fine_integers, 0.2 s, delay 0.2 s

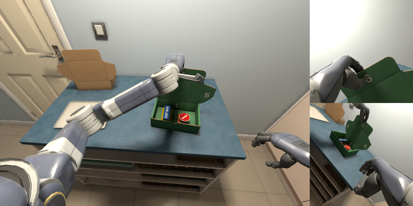R 380 -298 1027, 18 10 -98, 87 45 21, 48, tips 15 15 124, 21 79 125, 4 79 126, -12 79 122, -28 81 109. L 663 15 1137, 63 -13 -77, -78 0 -63, 9, tips 15 -32 124, 21 -57 125, 4 -57 125, -13 -52 122, -28 -57 110. Base. Head 12 45. Camera 113 16 1463, 69 15 -71, 21 -98 0
37981,-29775,102685,15707,25850,2745,4849,1517,1526,12447,2139,7870,12520,417,7879,12559,-1203,7894,12198,-2776,8112,10919,66332,1463,113663,-18220,19118,-7894,938,1491,-3245,12444,2108,-5691,12535,444,-5673,12503,-1292,-5157,12168,-2829,-5672,10988,0,0,0,2105,7835

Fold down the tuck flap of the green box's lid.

37986,-29773,102679,15709,25853,2750,4879,1538,1522,12439,2136,7875,12517,420,7909,12517,-1199,7964,12150,-2790,8124,10918,65931,1541,113517,-17227,18290,-8892,193,1590,-3729,12344,2116,-5151,12468,345,-5425,12509,-1290,-4939,12164,-2723,-5527,10889,-1,-1,1,2111,7829
